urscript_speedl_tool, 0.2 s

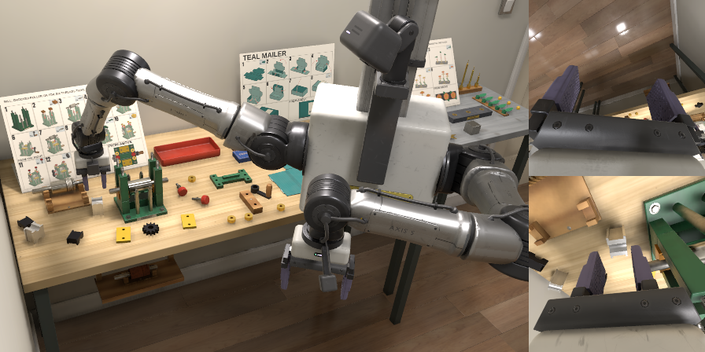R -438 946 1380, 1 100 0, 95 -1 31, 38. L 137 684 727, 0 100 0, -98 0 17, 94. Base. Camera 1043, 4 54 84, 100 -7 0

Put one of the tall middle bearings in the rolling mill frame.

speedl(in_tool([0.001, -0.002, 0.022, -0.02, -0.02, 0.12]), a=5) # right
rq_move(151) # right
speedl(in_tool([0.000, 0.000, 0.000, 0.00, 0.00, 0.00]), a=5) # left
rq_move(0) # left
set_base([0.000, 0.000, 0.00])
